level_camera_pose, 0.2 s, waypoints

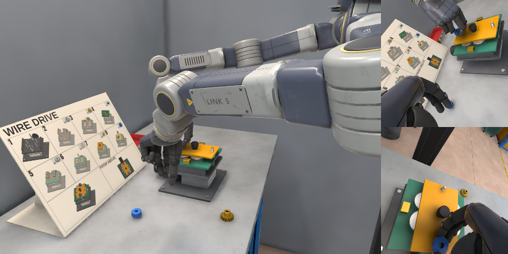R -40 347 868, -16 97 15, 70 22 -68, 20, tips 15 29 125, 24 64 125, 6 63 125, -10 43 56, -22 42 51. L -51 315 583, 0 100 0, 41 0 -91, 31, tips 15 -24 125, 24 -70 125, 6 -70 125, -10 -40 66, -22 -39 59. Base. Camera 486, 0 33 94, 100 0 0
R490587467484597515570522432020t500500500i500500500m500500500r500500500l500500500 L487579396500600500541500409031t500500500i500500500m500500500r500500500l500500500 B500500500

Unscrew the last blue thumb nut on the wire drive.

R490587467484597516569522431022t500498500i501501500m500502500l501500500 L487579396500600500541500409032r500500499l500500499
